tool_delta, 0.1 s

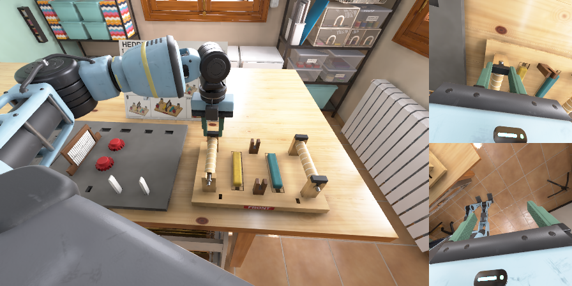R 449 203 0, 0 100 0, 91 0 -40, 110. L -5 367 417, 0 100 0, 100 0 -7, 35. Base. Head 24 45. Camera 473, 0 71 71, 100 0 0

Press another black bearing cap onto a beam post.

R500500501500500500500 L500500502500500500491 B500500500
